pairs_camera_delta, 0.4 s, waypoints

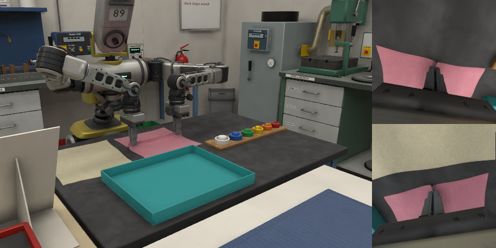R -202 68 1280, 0 96 29, -61 -23 76, 2. L -37 31 1400, 0 96 29, 61 23 -76, 2. Base. Camera 473, 0 -95 -30

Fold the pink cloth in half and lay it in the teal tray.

R: position x=-1 y=-20 z=-6 rotation rx=+0.0 ry=+0.1 rz=+0.1 grip=-2 | L: position x=+0 y=-21 z=-6 rotation rx=+0.1 ry=+0.0 rz=+0.0 grip=-2 | base forward=+0 left=+0 turn_left=+0.0
